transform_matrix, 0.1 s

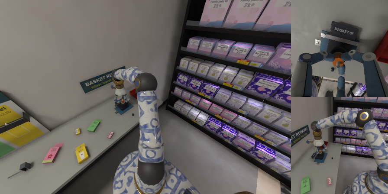R 554 -196 80, 1 -1 -100, -25 -97 1, 20, tips 0 -20 132, 15 4 132, -12 14 132. Base. Camera 0 91 651, 53 -53 -66, -71 -71 0
matrix: 0.969 -0.248 0.009 0.554 -0.248 -0.969 -0.010 -0.196 0.011 0.007 -1.000 0.080; gripper: 0.020; thumb: 0.000 -0.020 0.132; index: 0.015 0.004 0.132; middle: -0.012 0.014 0.132
base: 0.000 0.000 0.000

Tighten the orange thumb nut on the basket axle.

matrix: 0.931 -0.365 0.002 0.553 -0.365 -0.931 -0.005 -0.196 0.003 0.004 -1.000 0.080; gripper: 0.006; thumb: 0.000 -0.006 0.122; index: -0.010 0.002 0.113; middle: 0.002 -0.008 0.114
